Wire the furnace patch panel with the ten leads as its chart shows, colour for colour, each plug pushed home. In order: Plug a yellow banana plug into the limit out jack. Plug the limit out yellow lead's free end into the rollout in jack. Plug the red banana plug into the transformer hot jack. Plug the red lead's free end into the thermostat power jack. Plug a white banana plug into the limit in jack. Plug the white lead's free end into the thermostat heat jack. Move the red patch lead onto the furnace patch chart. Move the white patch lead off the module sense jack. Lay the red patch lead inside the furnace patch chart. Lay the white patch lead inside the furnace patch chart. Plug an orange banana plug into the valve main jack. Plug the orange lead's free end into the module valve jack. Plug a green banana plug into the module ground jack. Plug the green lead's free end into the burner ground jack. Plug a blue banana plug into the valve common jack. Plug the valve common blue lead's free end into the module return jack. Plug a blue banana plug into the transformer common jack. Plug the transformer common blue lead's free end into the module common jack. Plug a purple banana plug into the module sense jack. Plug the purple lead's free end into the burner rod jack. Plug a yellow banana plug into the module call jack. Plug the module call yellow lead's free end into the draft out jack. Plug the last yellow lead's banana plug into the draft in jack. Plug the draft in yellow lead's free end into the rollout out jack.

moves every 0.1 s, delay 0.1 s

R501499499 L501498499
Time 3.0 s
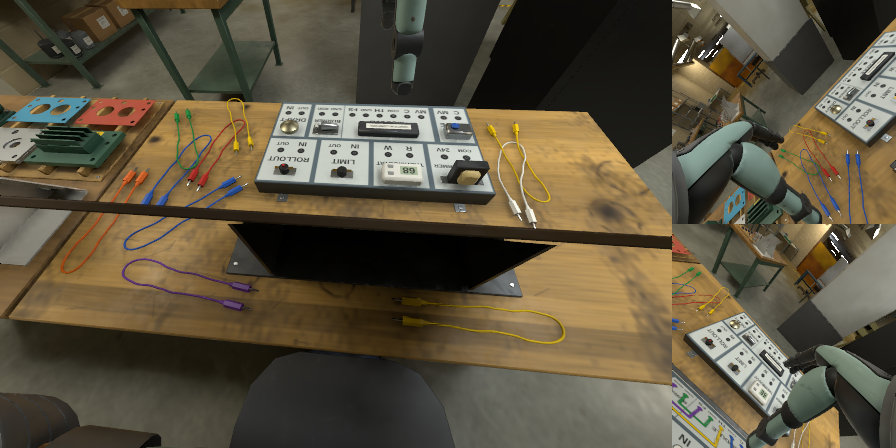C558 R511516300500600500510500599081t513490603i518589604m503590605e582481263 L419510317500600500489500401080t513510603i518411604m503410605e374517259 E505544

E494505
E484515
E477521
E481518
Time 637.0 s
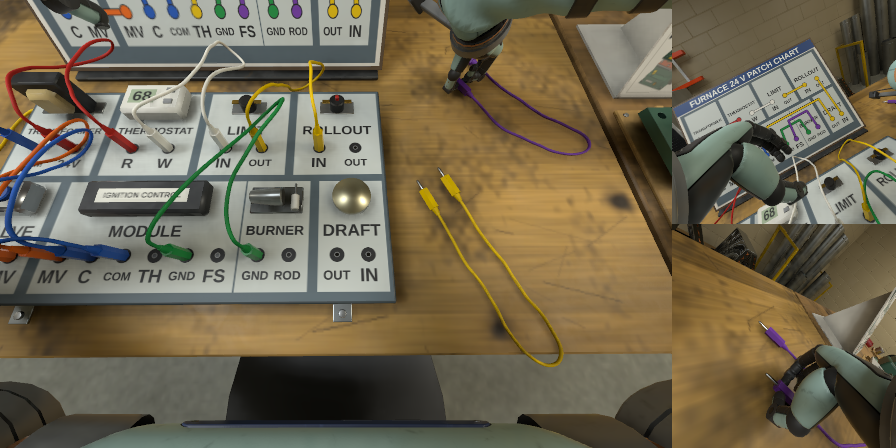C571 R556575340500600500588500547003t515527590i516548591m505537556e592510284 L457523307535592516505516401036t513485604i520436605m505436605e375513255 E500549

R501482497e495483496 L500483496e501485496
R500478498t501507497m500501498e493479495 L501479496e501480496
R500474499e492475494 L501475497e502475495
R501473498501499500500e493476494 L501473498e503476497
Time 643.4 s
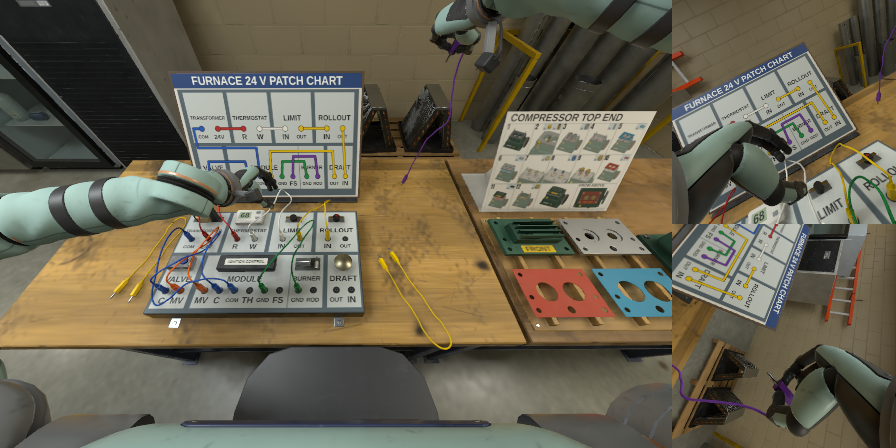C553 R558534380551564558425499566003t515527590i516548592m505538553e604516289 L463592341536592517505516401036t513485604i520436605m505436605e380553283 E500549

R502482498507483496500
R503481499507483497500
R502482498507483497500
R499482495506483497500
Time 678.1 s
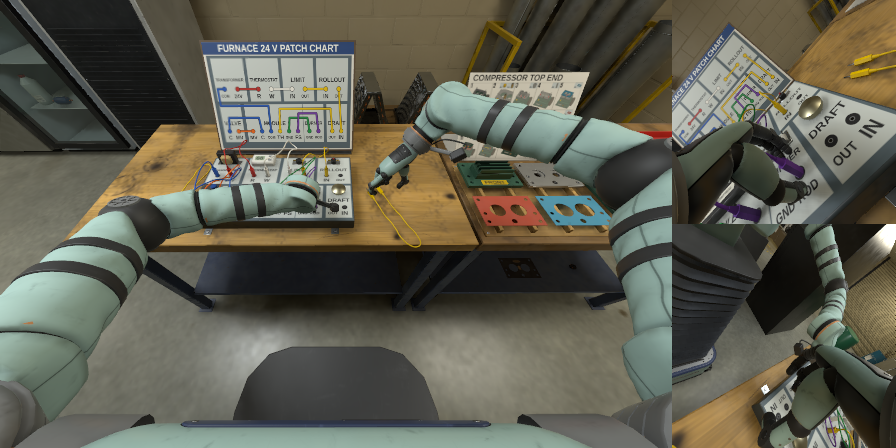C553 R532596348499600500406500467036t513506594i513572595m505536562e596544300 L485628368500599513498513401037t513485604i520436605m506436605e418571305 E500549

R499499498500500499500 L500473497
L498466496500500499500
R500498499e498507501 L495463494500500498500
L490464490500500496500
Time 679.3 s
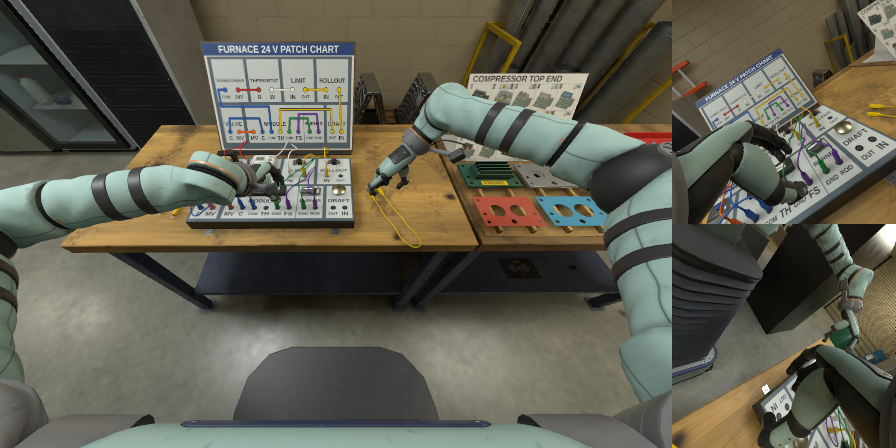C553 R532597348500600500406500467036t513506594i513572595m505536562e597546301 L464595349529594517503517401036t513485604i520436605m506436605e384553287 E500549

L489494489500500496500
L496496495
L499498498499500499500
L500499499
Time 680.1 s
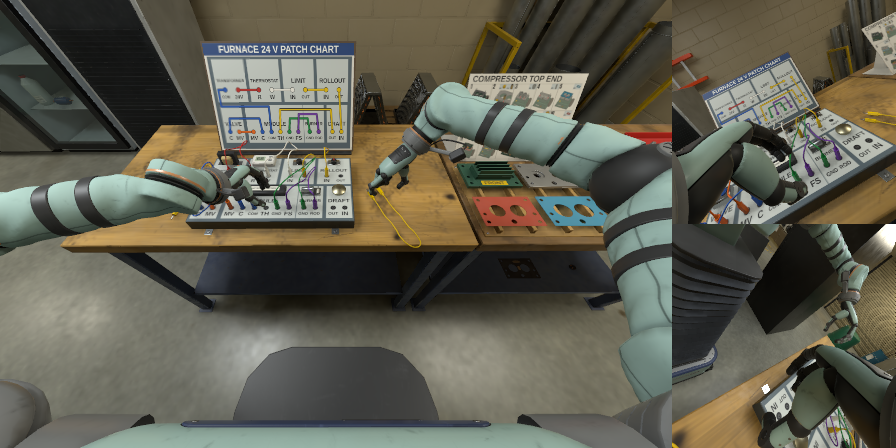C553 R532596348500600500406500467036t513506594i513572595m505536562e596546301 L458593344536592517505516401036t513485604i520436605m506436605e377550279 E500549

R501501503499500500500 B531497500
R501503506 B541496501
B549495501
B552495501
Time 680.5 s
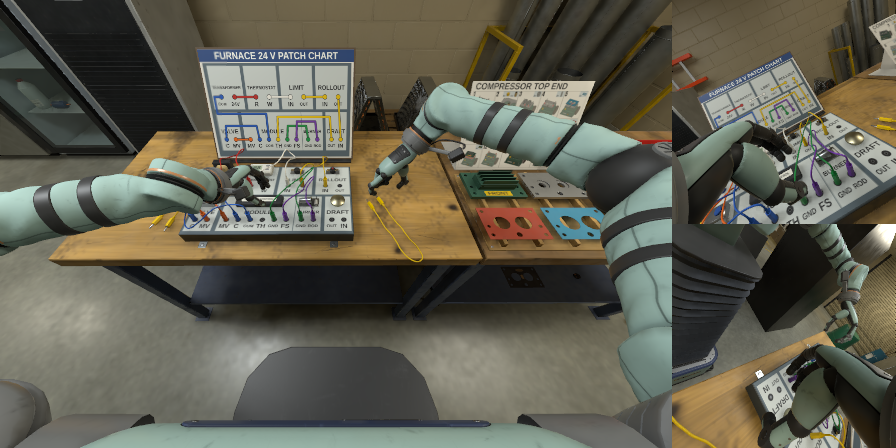C553 R532597349501600500406500467036t513506594i513572595m505536562e596546299 L458593345536592517504516401036t513485604i520436605m506436605e377551278 E500549

B552495501
B548495500
B541495500
B532497501
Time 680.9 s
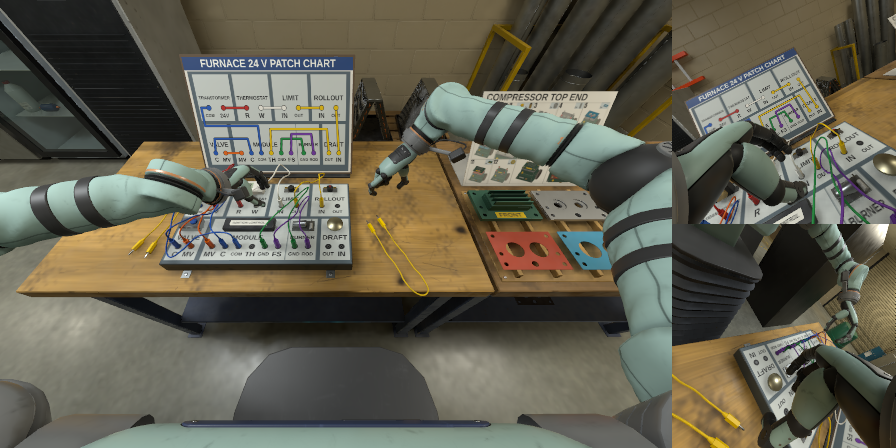C553 R532597347500600499406500467036t513506594i513572595m505536562e596546297 L458593343536592516505516401036t513485604i520436605m506436605e376550275 E500549

B520498501
hold
hold
hold
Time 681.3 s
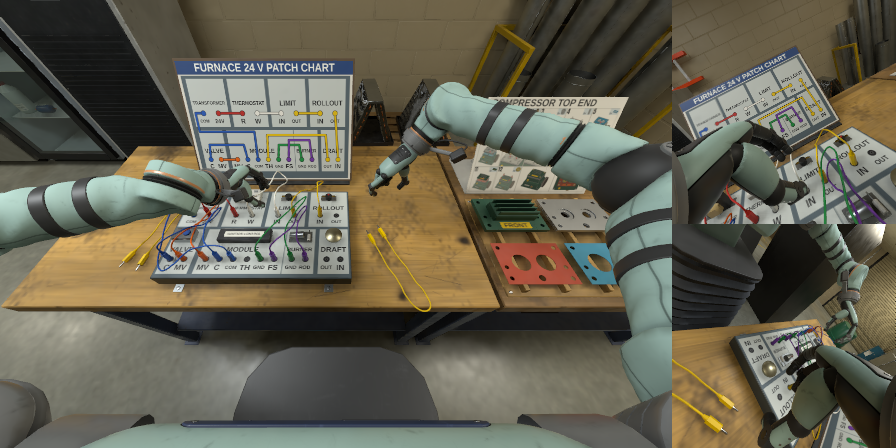C553 R532597347500600499406500467036t513506594i513572595m505536562e597546298 L458593342536592516504516401036t513485604i520436605m506436605e376550277 E500549

hold
hold
hold
hold
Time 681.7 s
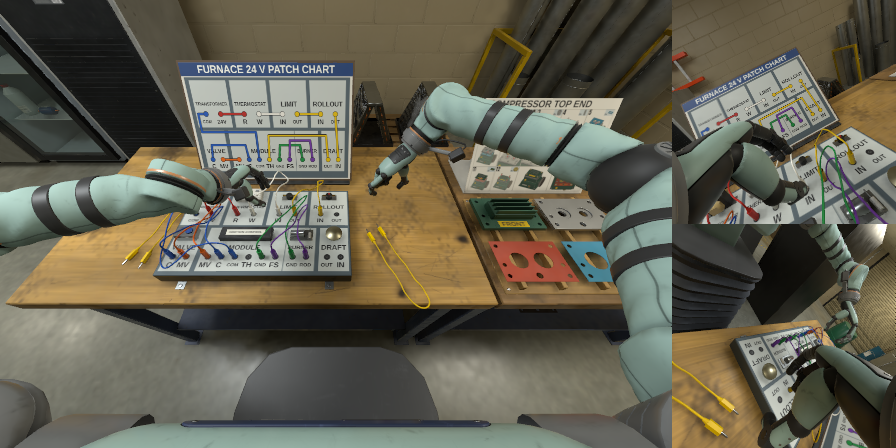C553 R532597348500600500406500467036t513506594i513572595m505536562e596546301 L458593344536592516504516401036t513485604i520436605m506436605e377550279 E500549

hold
hold
hold
R502509500
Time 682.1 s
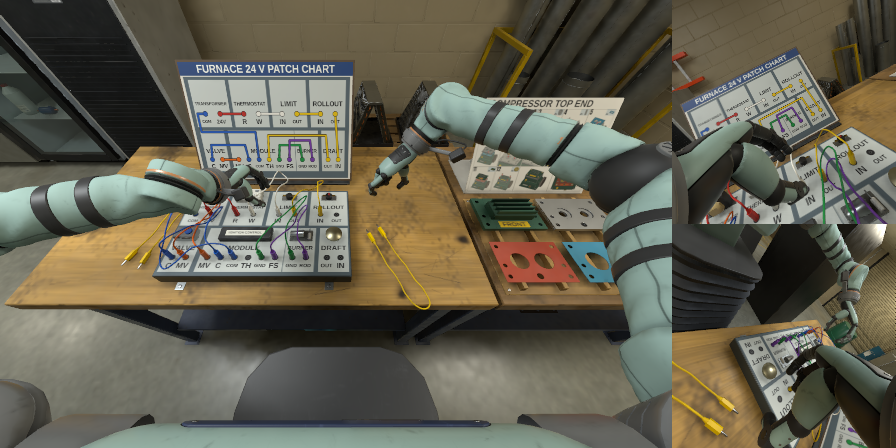C553 R532596348500600500406500467036t513506594i513572595m505536562e596546301 L458593344536592517504516401036t513485604i520436605m506436605e377550279 E500549

R504521503500499500500
R507532504
R508539505500499500500
R509543505501499500500
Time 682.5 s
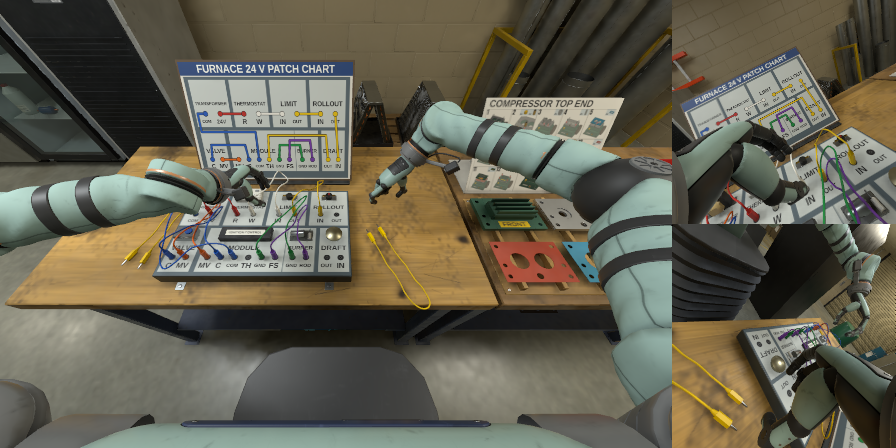C553 R534608350500600499406500466036t513506594i513572595m505536562e595551301 L458593344536592516504516401036t513485604i520436605m506436605e377550279 E500549

R509543504501498500500
R509542504e487523501
R508541504501499500500e485522501
R506535503501499500500e484521501
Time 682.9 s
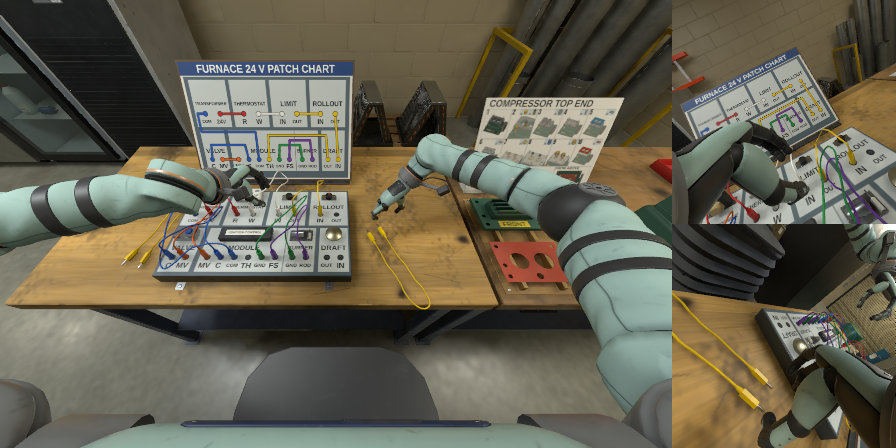C553 R538628352500600499407500464036t513506594i513572595m505536562e591563301 L458593344536592516505516401036t513485604i520436605m506436605e377550279 E500549

R504529502e485517501
R502522500e487514500
R501516499e490513499
R500510499e492511499
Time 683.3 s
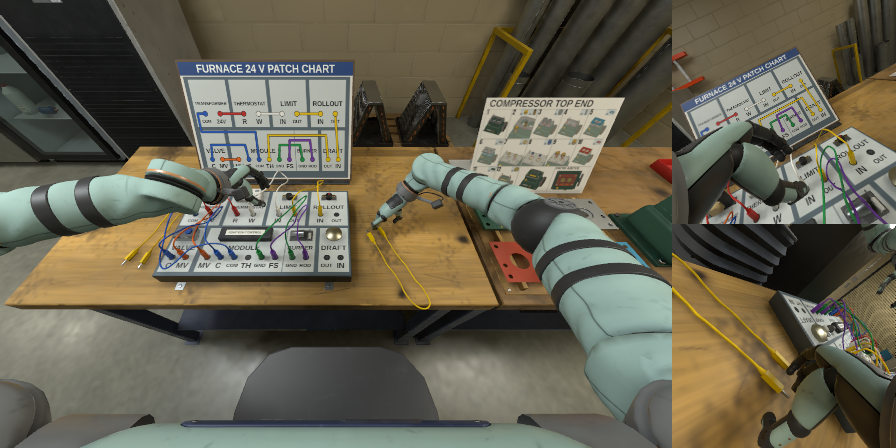C553 R539640353500600499407499463036t513506594i513572595m505536562e585571301 L458593344536592517505516401036t513485604i520436605m506436605e377550279 E500549

R500508498t500502498i500498497e493510499
R501504499t500501500i500499500
R500502499t500504500i500496500m500500499
R500501499t500503497i500496498m500500501
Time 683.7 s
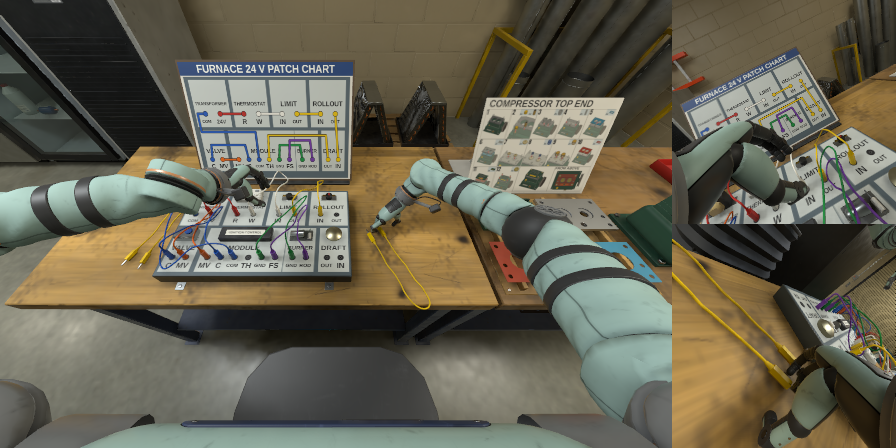C553 R540644353500600500407500463034t513507594i513571594m505536562e583575301 L458593344536592516504516401036t513485604i520436605m506436605e377550279 E500549

R500501498t500503497
Rt500503497m500500501
R500500499t500504499i500498499
R499499498t501505500i501495500
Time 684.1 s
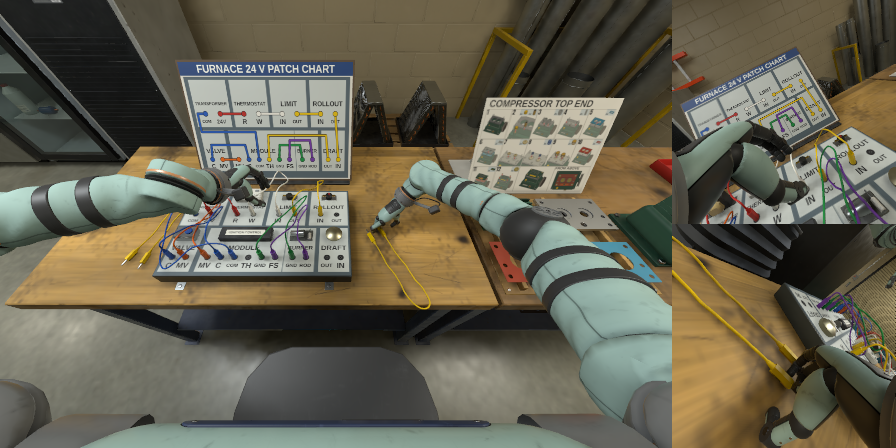C553 R539645353500600500407500463028t513511591i513567592m505536563e582575301 L458593344536592516504516401036t513485604i520436605m506436605e377550279 E500549

R498499497t501505500
R497499497i501495500
R496499497t501505500i501495500
R496499497t501507500i501495500
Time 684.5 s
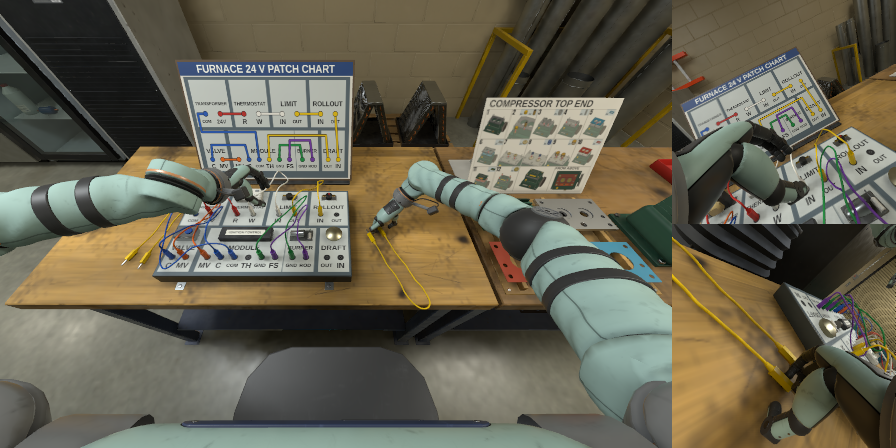C553 R538645353500600500407500463020t514516591i514561591m505536563e582575301 L458593344536592516504516401036t513485604i520436605m506436605e377550279 E500549

R497498497t500499500i500499500
Rt500500499i500497499m500500498
Rt500503498i501494498m500500497
Rt500503499i501494499
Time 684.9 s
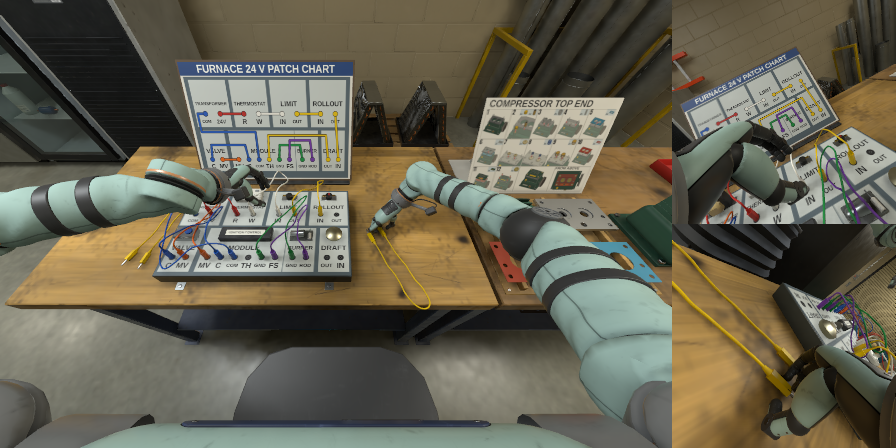C553 R537645352500600500407500463016t514518590i514557591m505536562e582575301 L458593344536592516504516401036t513485604i520436605m506436605e377550279 E500549

Rt500503500i500497501m500500501
Rt501503501i500497502
Rt501503501i500497502
Rt500504500i500496500
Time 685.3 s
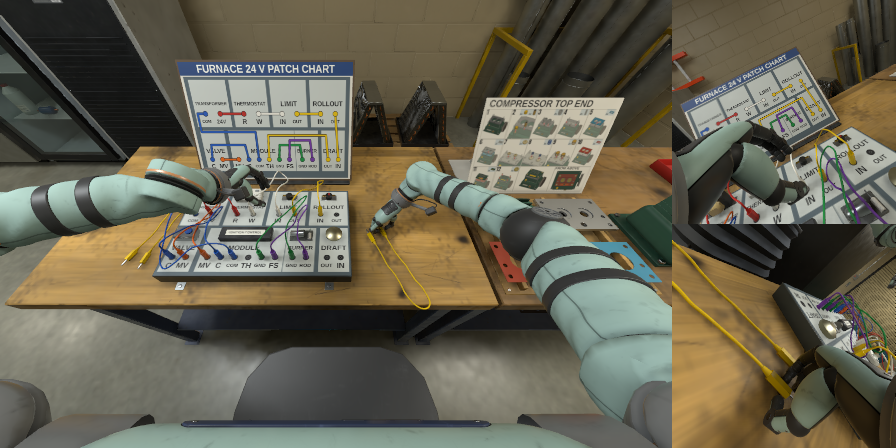C553 R537645352500600500407500463009t514523590i515552592m505536562e582575301 L458593344536592516504516401036t513485604i520436605m506436605e377550279 E500549

Rt500504500i500495500
Rt500504500i501495500
Rt500500499i500499499
Rt500502498i500497497m500500499
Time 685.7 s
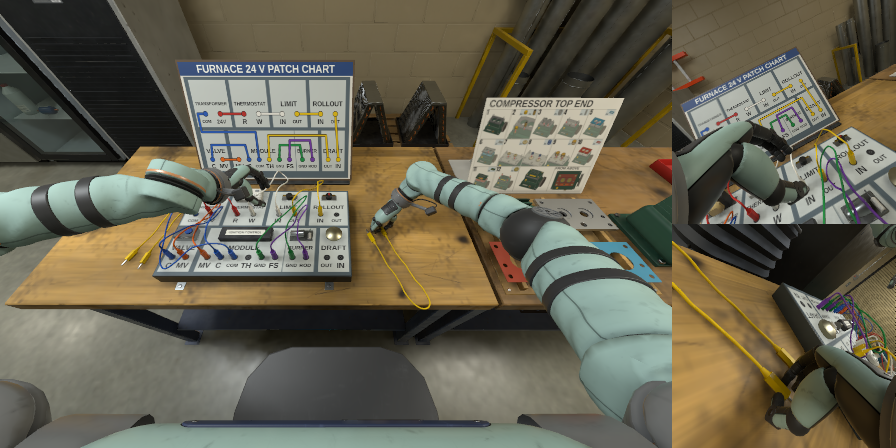C553 R537645352500600500407500463004t515526591i515549593m505536562e582575301 L458593344536592516504516401036t513485604i520436605m506436605e377550279 E500549

Rt501505497i501495496m500500497
Rt501506497i501494497
Rt501507498i501494498m500500497
Rm500500497
